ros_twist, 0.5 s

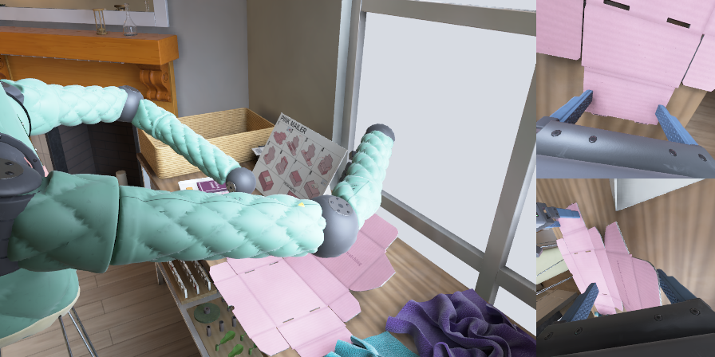R 911 19 156, -42 -1 -91, 91 -1 -42, 99. L 645 187 15, 0 0 -100, -100 2 0, 109. Base. Camera 158 -824 796, 44 78 -45, 87 -50 0

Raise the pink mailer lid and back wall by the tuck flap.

right_twist: {linear: {x: -0.061, y: -0.044, z: 0.073}, angular: {x: 0.01, y: -0.33, z: 0.01}}
right_gripper: {position: 0.080}
left_twist: {linear: {x: -0.001, y: -0.002, z: 0.001}, angular: {x: 0.00, y: 0.00, z: 0.00}}
left_gripper: {position: 0.110}
cmd_vel: {linear: {x: 0.000, y: 0.000}, angular: {z: 0.002}}
